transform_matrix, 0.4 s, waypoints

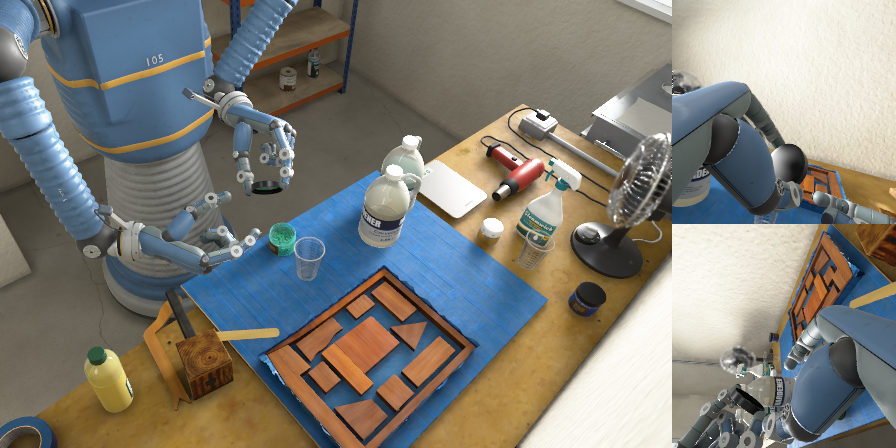R 744 -153 201, 4 98 20, 93 3 -36, 56, tips 27 19 198, 26 131 200, 11 70 119, -18 65 106. L 737 -61 259, 71 -47 -53, -71 -51 -49, 42, tips 26 -29 198, 26 -122 200, 11 -72 101, -18 -69 90. Camera 1426 -612 1090, -43 52 -74, 68 72 11
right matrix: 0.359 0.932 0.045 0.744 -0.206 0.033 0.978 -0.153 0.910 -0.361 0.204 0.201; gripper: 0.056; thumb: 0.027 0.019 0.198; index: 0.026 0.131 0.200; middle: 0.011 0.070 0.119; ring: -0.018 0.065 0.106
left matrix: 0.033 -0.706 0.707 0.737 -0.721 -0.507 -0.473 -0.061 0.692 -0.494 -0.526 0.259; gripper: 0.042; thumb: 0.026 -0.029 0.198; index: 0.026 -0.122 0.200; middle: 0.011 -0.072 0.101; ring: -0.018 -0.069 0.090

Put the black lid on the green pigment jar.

right matrix: 0.297 0.935 0.193 0.727 0.025 -0.210 0.977 -0.130 0.955 -0.286 -0.086 0.155; ring: -0.018 0.065 0.107
left matrix: 0.503 -0.618 0.605 0.740 -0.626 -0.743 -0.239 -0.033 0.597 -0.258 -0.760 0.228; gripper: 0.026; thumb: 0.028 -0.051 0.195; index: 0.029 -0.099 0.197
